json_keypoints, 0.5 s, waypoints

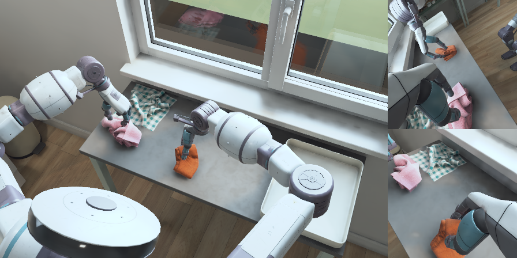R 689 113 56, -54 8 -84, 79 40 -47, 24, tips 22 34 153, 30 79 155, 6 78 154. L 680 407 133, -3 24 -97, -13 96 24, 19, tips 21 -31 153, 23 -86 154, 9 -54 93. Base. Camera -31 -322 1315, 53 29 -80, 42 -91 -4
{"right": {"points": [753.7, 104.0, 156.8, 671.7, 104.7, 66.5, 706.6, 122.3, 45.8], "thumb": [21.6, 33.9, 152.9], "index": [29.6, 79.0, 155.2], "middle": [6.2, 78.0, 153.8]}, "left": {"points": [683.9, 377.9, 248.9, 677.9, 425.7, 137.3, 682.8, 388.2, 127.8], "thumb": [21.4, -30.5, 153.5], "index": [22.7, -85.5, 154.5], "middle": [8.8, -54.1, 92.6]}, "base": [0.0, 0.0, 0.000]}

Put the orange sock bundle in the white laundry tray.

{"right": {"points": [756.8, 105.2, 161.0, 671.4, 104.2, 72.6, 713.0, 125.1, 48.0], "thumb": [21.7, 31.7, 152.7], "index": [29.7, 84.6, 154.9], "middle": [6.2, 84.6, 154.0]}, "left": {"points": [684.1, 378.0, 248.7, 678.0, 425.8, 137.0, 682.9, 388.3, 127.5], "thumb": [21.6, -30.2, 153.0], "index": [22.5, -85.8, 154.5], "middle": [8.0, -54.3, 92.5]}}
